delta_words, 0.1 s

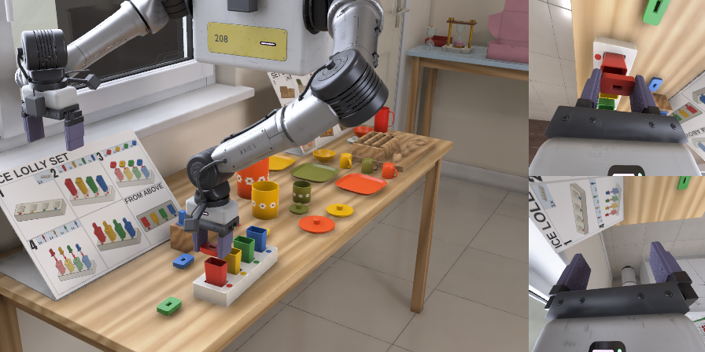R -404 411 1184, 0 100 0, 88 0 -48, 94. L -97 629 1149, 0 100 0, -88 0 48, 46. Base. Camera 747, 1 38 93, 100 -1 0

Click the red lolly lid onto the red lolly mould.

R right 0 tipaway 0 L right 6 down 5 near 1 tipaway 0 close 12 B500500500
